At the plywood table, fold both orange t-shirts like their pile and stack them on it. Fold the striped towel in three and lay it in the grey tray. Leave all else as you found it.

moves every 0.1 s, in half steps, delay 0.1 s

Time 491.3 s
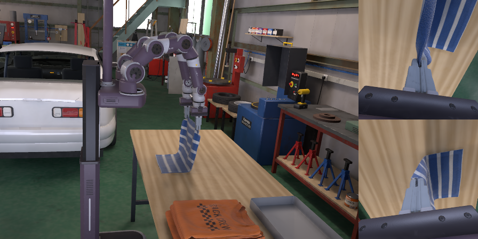C515 R537640710504600501403505476003e505520697 L523640770504600501403504477004e490519767

R538534510502500493500 L536536510
R538534508502500493500 L538536510500500494500
R536534508 L538534508502500493500
R536534510500500494500 L538534508502500493500
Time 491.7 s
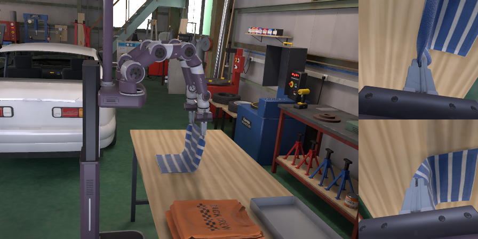C515 R546648712508600502403508477003e510529698 L532648772507600502403508477004e495528768

R538536510502500493500 L538536508500500494500
R536536508502500493500 L536536508500500494500
R536536508 L536536508502500493500
R536536508502500493500 L536536510502500493500
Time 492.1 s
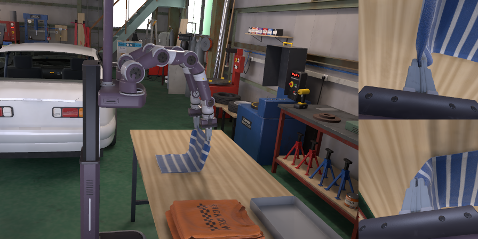C515 R554657714511599502403512477003e514540699 L540657774511599503403511477004e499539769

R536536508502500491500 L536536508502498493500
R536536508502500491500 L536536508502498491500
R536536508502500491500 L536538508502500491500
R534536509504500491500 L534536509502500491500
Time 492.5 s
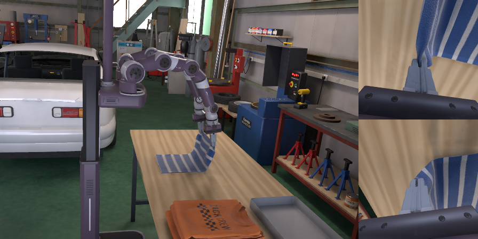C515 R563665716516599503404516477003e516551700 L549665776515599504404516476004e501550770

R534538509504500491500 L534536509502500491500
R534536509502500491500 L534536509502500491500
R527528507502500493500 L529530506502500491500
R518520505 L518520505502500493500
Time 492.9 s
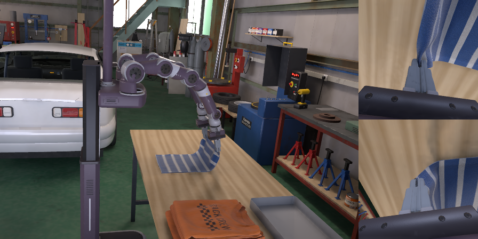C515 R571674718521598505405522477002e517564699 L557674778520598505405521477004e501563770

R507508502501500496500 L507508502
R500500500 L500500500
hold
hold
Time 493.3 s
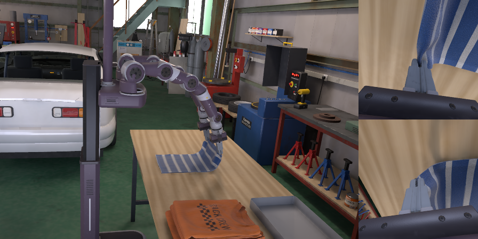C515 R574677719524597505406524478002e517569699 L560677779523597506406524477004e501568770

hold
hold
R485496498502500499500 L489496499499502498500
R472492496502500501500 L476492497
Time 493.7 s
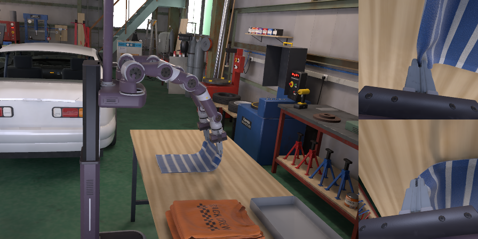C515 R574677719524597505406524478002e516569699 L559677779523597506406524477004e501568770

R463490494502502501500 L465490495498502499500
R456492492504502501500 L460490493498502499500
R454496491504500501500 L458494493498502499500
R455500490504500501500 L458498491498502499500
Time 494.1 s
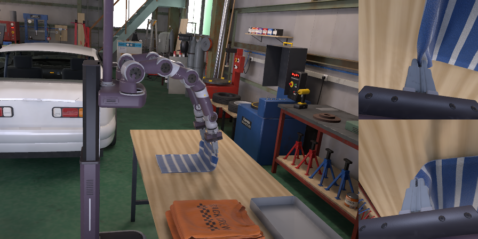C515 R565676718523597508405525479002e516562699 L552676777525597504406525479004e501561771

R455504490 L458504491499502498500
R457510488501500498500 L460510491501500496500
R457516489501500496500 L457516489501500496500
R458518491503500495500 L457518489501500496500
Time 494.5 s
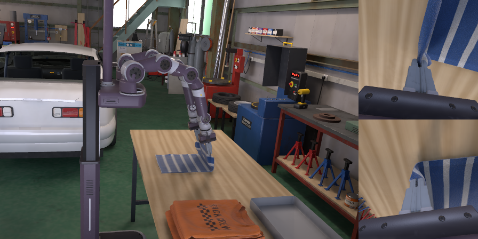C515 R556678716524596510406526480002e515558699 L543678776527596503406527479004e500558771

R460520491503500495500 L460520491501500496500
R462520490 L462522490501500496500
R464522490503500497500 L462522490500500494500
R464524490503500495500 L464524492
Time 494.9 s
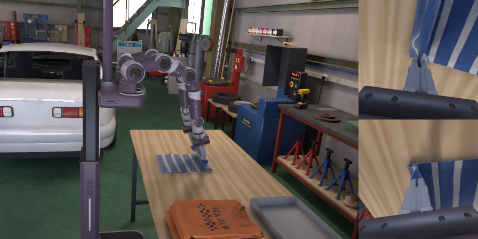C515 R549682714527596511406528480002e514560700 L536682774529596503407529479004e499560770

R464526492503500495500 L464528492499500496500
R466528491501500496500 L467528493498500494500
R469530492501500496500 L467530493501500496500
R469532492503500497500 L469530492501500496500
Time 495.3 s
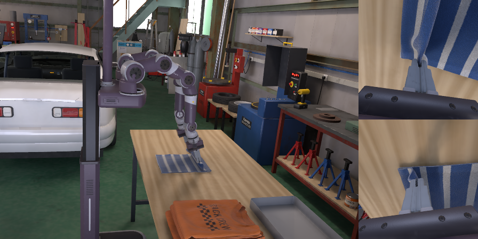C515 R541689712530595513407532480002e512565700 L528689772533594502408533479004e498565769

R469532492 L469532492
R468532491 L469532492
R469532492 L471532492
R471532494 L473532493
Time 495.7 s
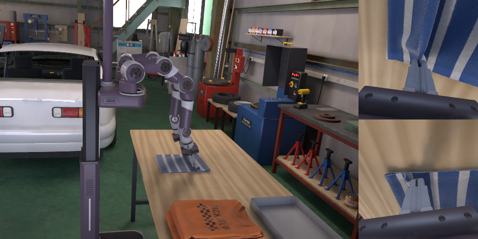C515 R534696710531594514408533481002e510572700 L521696770534594502408534479004e496572768

R477526494 L476528495
R484518494 L482518497
R491508496 L491508498
hold
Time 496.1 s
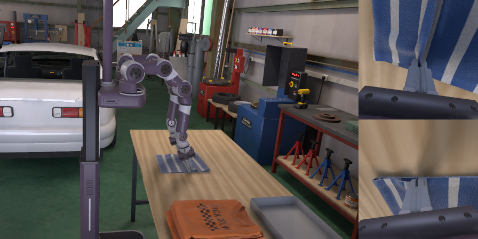C515 R530702709531594514408533481002e508578700 L517702769534594502408534479004e494578767

R498498501
hold
R498498499500500500523 L496498499500500500522
R491498498 L489496499499500502500
R484498496499500502500 L484496496499500504500
R482496495 L480496495499500504500
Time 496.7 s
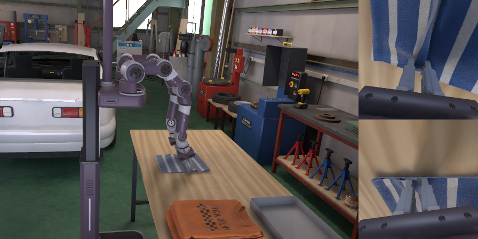C515 R529702709531594514408533481026e508578700 L516702769533594502408533479026e494578767

R480498495499500504500 L480496495499500504500
R478500496497500505500 L480498495499500504500
R480498495497500505500 L477500494499500504500
R480498495499500504503 L477498494499500504500
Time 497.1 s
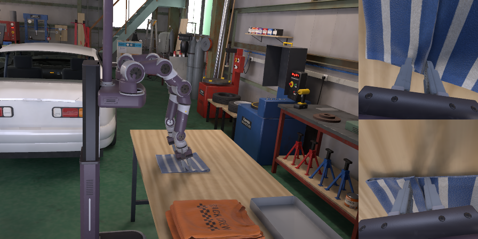C515 R525702708528595513407530480025e508577701 L512701768530595501407530479026e494577767

R480498495499500504500 L480498495499500504503
R478498496 L480500495499500504500
R480500495499500502500 L480500495
R486500496499500502500 L486498496501500502500
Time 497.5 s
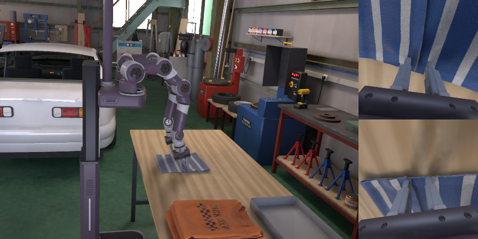C515 R521701707525596512406527480028e507576701 L508701767527596501406526479029e494576766

hold
hold
hold
hold
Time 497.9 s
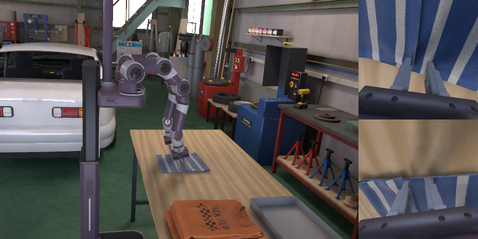C515 R519702707524597511405526480028e507576701 L506701767526597501406526479029e494576766

hold
R489486497499500502500 L489488497499500504500
R480474495498500507504 L479476493500500506504
R471468492495500510500e511466509 L471468492499500511500
R462468490493500512500 L464466492499500513503
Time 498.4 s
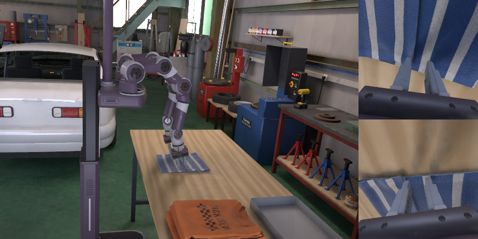C515 R518700707522597511405524480029e507573702 L505700766524597501405524479029e495573765

R458476491495500512503 L460476491499500513500
R457488489495500512504 L457488489499500513500
R457494489495500510500 L456494492499500511500
R454500492496500509500 L456498492498500509503
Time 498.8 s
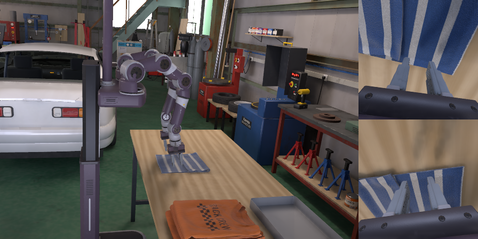C515 R509694705513599506403514479036e508568704 L496694764514599500403514478035e495567763

R452504493496500507500 L455502494500500508500
R452506493496500507503 L451506496500500508500
R450508494496500507500 L447510497500500508500
R448512494496500507500 L449514498500500508500
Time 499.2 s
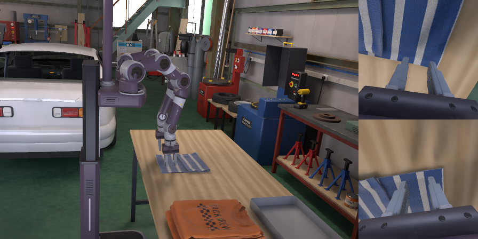C515 R499695703507600503403507479039e505569707 L486695763508600500403507478038e494568762

R457514494497500505500 L458514498500500506500
R468512497499500502500 L468512499499500504503
R483506499 L483506499
hold
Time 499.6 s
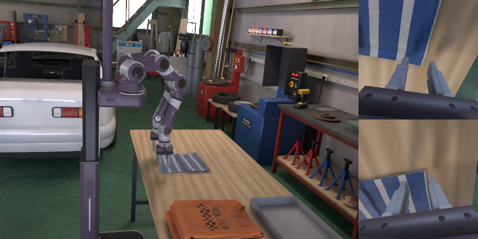C515 R490698702503600501402503479039e501572711 L477698763503600500402503478041e493572762

hold
hold
hold
hold
R498504501 L499504498
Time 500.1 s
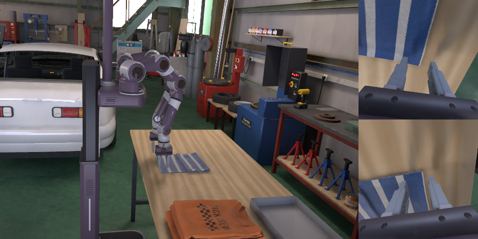C515 R490698702503600501402503479039e501573711 L476698763502600500402502478041e493573762

R498508501 L502508499501500498500
R500512500 L502512499
R502516501501500498500 L501516498501500498500
R500518500 L501518498501500498500
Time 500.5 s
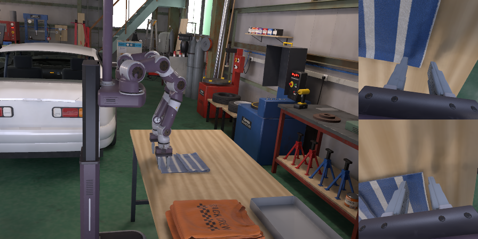C515 R490700702503600501402503479039e501574711 L477700763503600501402504478041e492575761

R498518501499500498500 L500516500501500498500
R498514499499500498500 L500512500
R498508501 L498508501
L498504501
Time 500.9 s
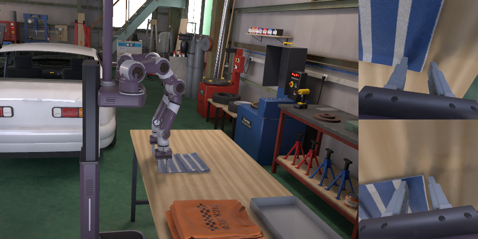C515 R490704702504600501402504479039e500578711 L477704762505600501402505478041e491578761

R498500499
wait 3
R500500500 L498500499
R500502500 L498502499
R498504499 L499502498
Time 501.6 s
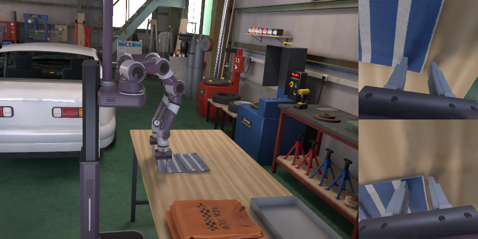C515 R490704702504600501402504479039e499579711 L477704763505600501402505478041e491579761

L500502500
R500502500 L498504501
R500504500
L498502499
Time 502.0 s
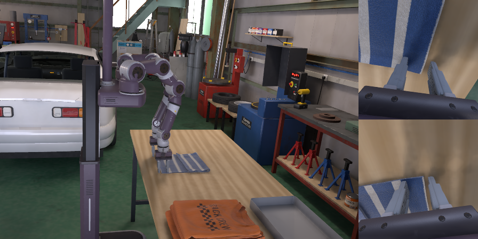C515 R490705702504600501402505479039e499580711 L477705763505600501402505478041e491580761

R498502501500500500497 L499502498500500500496
R500502500 L500502500
R502502499500500500495 L500502500500500500497
R502504499 L500502500
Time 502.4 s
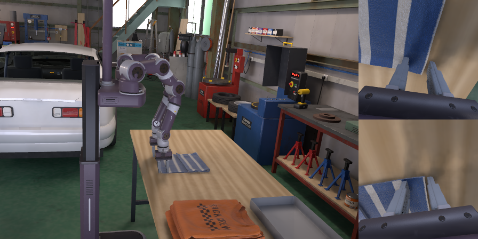C515 R490705702505600501402505479036e499580711 L478706762505600501402505478037e491580761

R502502499500500500497 L500502500500500500497
R502502499 L502502501
R502504499500500500497 L502502499500500500497
R502502499499500498500 L502502499501500498500
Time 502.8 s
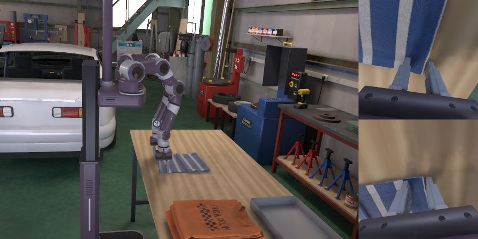C515 R491705702505600501402505479031e499580710 L478706763506600501403506478031e491580761

R502502499499500498497 L502502499501502498497
L502502501
R502502499501500498497 L502502499500500500497
R502504501 L502502499499500498500
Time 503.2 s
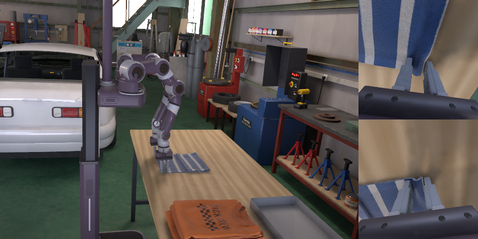C515 R491705703507600501403507478025e499580711 L479706763507600502402508479025e491580761

R502502499499500498497 L502502499501500498497
R502502501501500498500 L502502501501500498500
R502504499501500498497 L502502501501500498497
R502502499501500498500 L502504499501500496500
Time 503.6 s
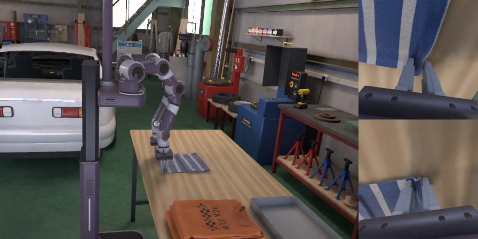C515 R492705703509600502403509479019e499580711 L479706763509600503403509479019e491580761

R502502499501500496497 L502504499501500496497
R502504501501500496500 L504502501501500496500
R502504499501500496497 L506502500501500496497
R504502501 L504502501
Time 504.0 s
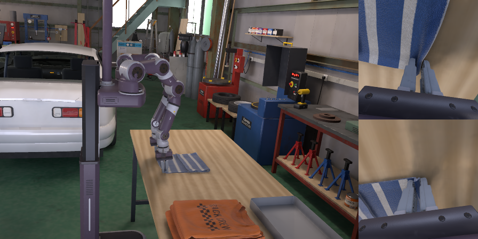C515 R493705703512599503403512479013e499580711 L480706763512599503403513479013e490581760

R502502501499500498497 L504502501501500498497
R504502501
R502502499500500500497 L502502501500500500497
R502504499 L504502501
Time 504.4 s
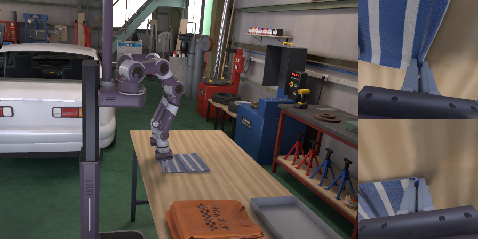C515 R493705703513599503403513478007e498581711 L481706763514599503403514479008e490581760

R504504501 L504502501500500500497
R504502501
R502502499500502500497
hold
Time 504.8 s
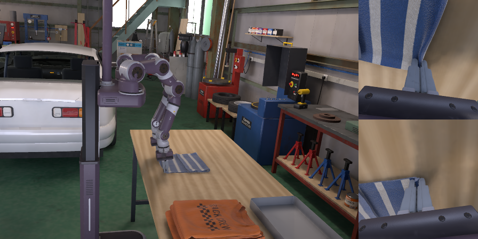C515 R494705703513599503403513478006e499580711 L481705763513599503403514479005e490581761

R500504500500500500500
hold
hold
R506494500501500502500 L507494502499500502500
R513484501502500506500 L514484504497500503500
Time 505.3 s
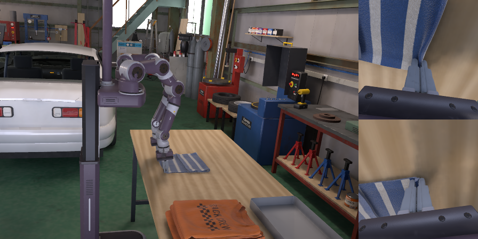C515 R494705703513599503403513479005e499580711 L481705763513599503403514479005e490581761

R520474503502500508500 L516472506495500506500
R521468502500500508500 L516466506496498507500
R522466504500500506500 L520466505498498507500
R524466505499500504500 L522466504500500506500
